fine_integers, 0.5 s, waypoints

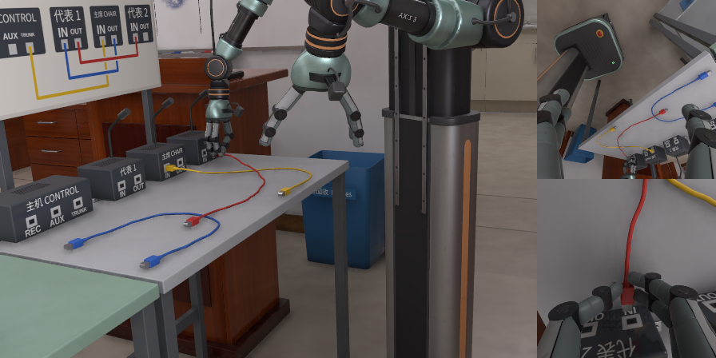R 93 -600 820, 9 3 -100, 91 41 9, 7, tips 0 -13 143, 12 10 145, -12 13 146. L 315 156 1000, -7 -36 -93, 93 -36 7, 126, tips 0 75 145, 12 -74 147, -12 -74 147. Base. Camera 888 947 1194, -51 -82 -26, -84 54 -6
9305,-59983,81968,16660,25955,1178,700,0,-1258,14348,1151,956,14549,-1151,1348,14590,31536,15621,99953,23635,15950,-3859,12610,0,7514,14544,1152,-7409,14653,-1152,-7408,14653,0,0,0

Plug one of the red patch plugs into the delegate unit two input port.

9383,-60379,82143,15129,26892,1645,0,0,1408,12783,1151,-1268,13390,-1151,-993,13419,31545,15610,99935,23639,15954,-3860,12610,0,7515,14544,1152,-7410,14652,-1152,-7410,14652,-1,7,0
